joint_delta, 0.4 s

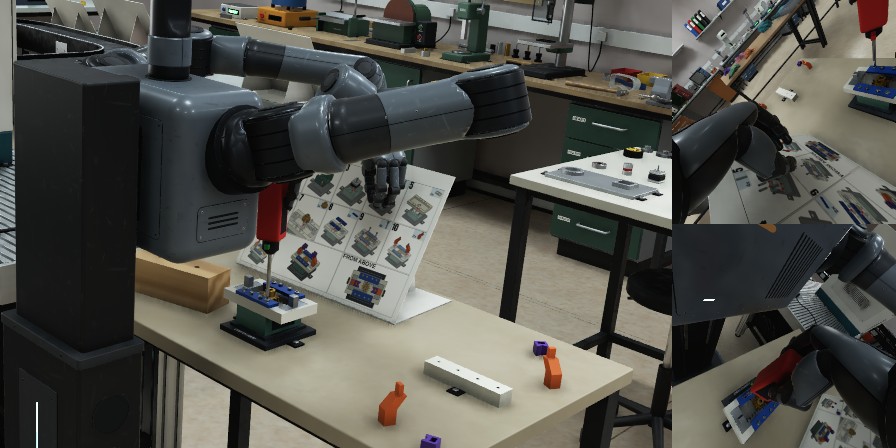R joints 96 80 -90 137 -47 51 123, 256 -24 260, -2 0 -100, -44 90 1, 35, tips 17 20 124, 26 71 125, 6 71 124, -14 43 56. L joints 88 48 -77 86 129 -67 -61, 559 5 209, 0 0 -100, 34 94 0, 19, tips 17 -29 123, 25 -64 125, 6 -64 125, -13 -41 67. Torso joints 701. Base. Camera -892 -1221 734, 71 64 -29, 69 -72 8

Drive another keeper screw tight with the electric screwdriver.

R496499496501495497499485t504541485i499479494m500481492r500500500 L500499500499500499500501t500500500i500499500m500500500r500500500 B500500500
